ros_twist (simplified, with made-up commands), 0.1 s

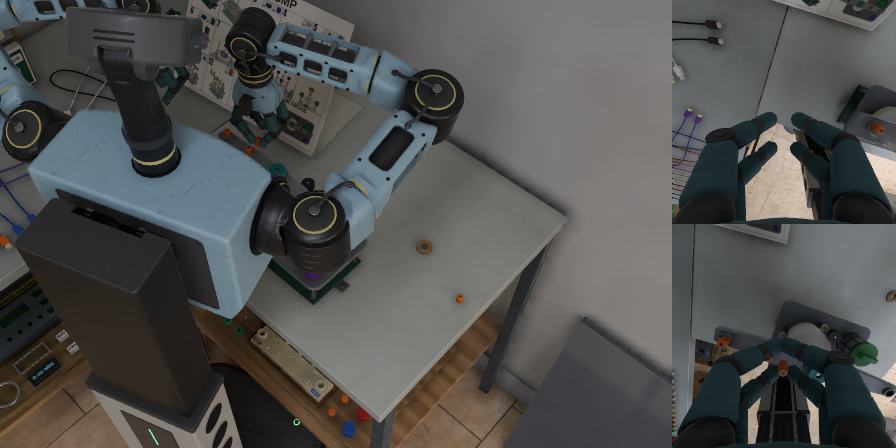R 326 -8 254, 0 0 -100, -1 -100 0, 0, tips 18 -7 127, 19 3 126, -19 10 131, -19 -12 131. L 346 212 260, 0 0 -100, 0 -100 0, 14, tips 19 15 131, 19 -15 131, -19 -15 131, -19 15 131. Base. Camera -469 -499 1230, 54 24 -81, 40 -92 0

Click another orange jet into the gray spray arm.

right_twist: {linear: {x: -0.001, y: -0.006, z: -0.002}, angular: {x: 0.00, y: 0.00, z: 0.00}}
right_gripper: {position: 0.000}
right_thumb: {thumb_x: 0.000, thumb_y: -0.064, thumb_z: 0.031}
right_index: {index_x: 0.000, index_y: 0.091, index_z: 0.050}
right_middle: {middle_x: 0.000, middle_y: 0.092, middle_z: 0.055}
right_ring: {ring_x: 0.000, ring_y: -0.096, ring_z: 0.050}
left_twist: {linear: {x: 0.000, y: 0.000, z: 0.000}, angular: {x: 0.00, y: 0.00, z: 0.00}}
left_gripper: {position: 0.014}
left_thumb: {thumb_x: 0.000, thumb_y: 0.000, thumb_z: 0.000}
left_index: {index_x: 0.000, index_y: 0.000, index_z: 0.000}
left_middle: {middle_x: 0.000, middle_y: 0.000, middle_z: 0.000}
left_ring: {ring_x: 0.000, ring_y: 0.000, ring_z: 0.000}
cmd_vel: {linear: {x: 0.000, y: 0.000}, angular: {z: 0.00}}
